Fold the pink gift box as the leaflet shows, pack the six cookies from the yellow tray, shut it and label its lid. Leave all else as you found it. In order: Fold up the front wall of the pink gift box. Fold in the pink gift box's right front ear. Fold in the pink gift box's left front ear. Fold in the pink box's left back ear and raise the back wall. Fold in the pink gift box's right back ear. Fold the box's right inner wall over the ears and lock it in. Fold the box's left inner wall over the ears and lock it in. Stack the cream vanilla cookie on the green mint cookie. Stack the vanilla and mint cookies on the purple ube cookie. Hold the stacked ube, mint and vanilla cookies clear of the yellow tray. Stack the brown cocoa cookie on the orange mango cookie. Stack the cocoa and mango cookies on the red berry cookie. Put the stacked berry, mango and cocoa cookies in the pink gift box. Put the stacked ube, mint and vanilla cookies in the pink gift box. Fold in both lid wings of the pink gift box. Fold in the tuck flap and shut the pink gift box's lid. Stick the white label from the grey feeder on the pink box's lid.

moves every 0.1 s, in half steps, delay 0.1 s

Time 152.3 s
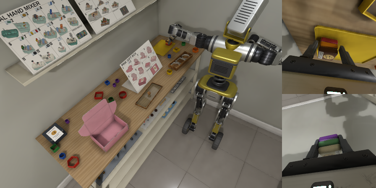C548 R711750569524591533419500558056e752720507 L557775684469591526436500423070e552696608

hold
L498502499
L493510502
L489520503
L493522502
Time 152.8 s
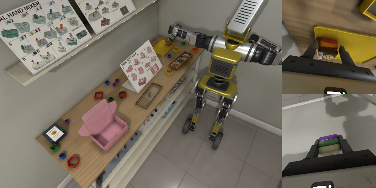C548 R711750569524591533419500558056e752720507 L556776685468591526436500423066e552696608

L498518501
hold
hold
L500500500
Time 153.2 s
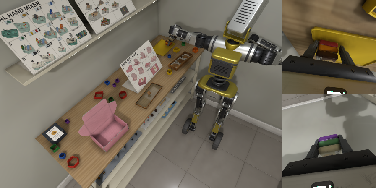C548 R711750569524591533419500558056e752720507 L555780685468591526436500423066e553697609

L500500500501500498494
hold
L498500499500500500494
L500500500
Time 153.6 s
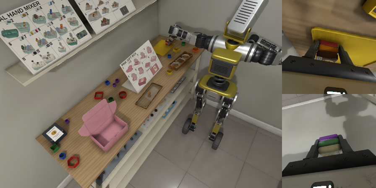C548 R711750569524591533419500558056e752720507 L555780685469591526436501423060e553697609

L500500500500500500494
hold
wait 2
L500464500
L502426499
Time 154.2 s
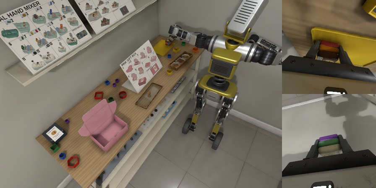C548 R711750569524591533419500558056e752720507 L555780685469591526436501423056e553697609

L511408489500504500500
L525414476499510502500
L546430461499520502500
L565448445500526500500
